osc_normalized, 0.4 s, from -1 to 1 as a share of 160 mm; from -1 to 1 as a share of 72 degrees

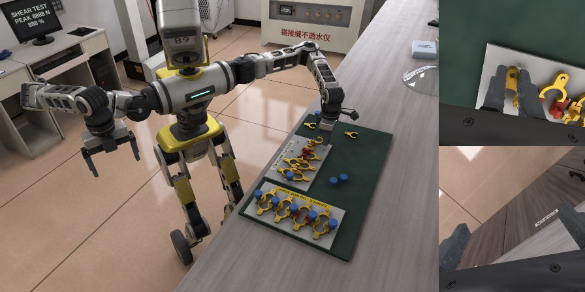R 293 -362 297, 0 0 -100, 0 100 0, 110. L 350 411 63, -1 1 -100, 51 -86 -1, 15. Base. Camera 1043 -392 881, -70 34 -63, 49 87 -8

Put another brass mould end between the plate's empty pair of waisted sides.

[0.000, 0.000, 0.000, 0.000, 0.000, 0.000, -1.00, 0.019, -0.055, -0.076, -0.005, 0.001, -0.023, 1.00, 0.000, 0.000, 0.000]
